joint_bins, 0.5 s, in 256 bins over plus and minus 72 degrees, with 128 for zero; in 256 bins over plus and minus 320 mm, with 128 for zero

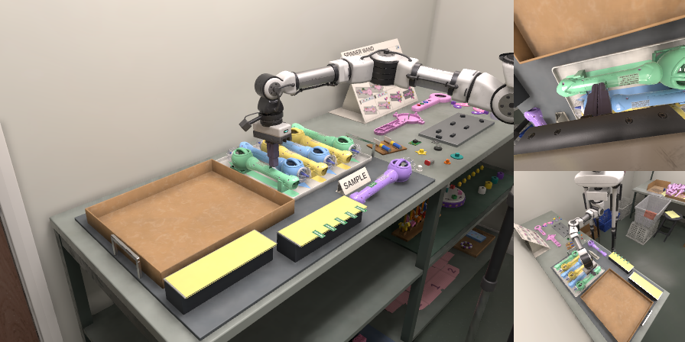R joints 25 96 -97 67 -77 88 -18, 855 100 88, -8 4 -100, 86 -51 -9, 0. Torso joints 669. Base. Camera 579 1234 663, 25 -85 -46, -96 -28 0

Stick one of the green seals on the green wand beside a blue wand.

127 126 127 126 129 128 127 0 128 128 128 128
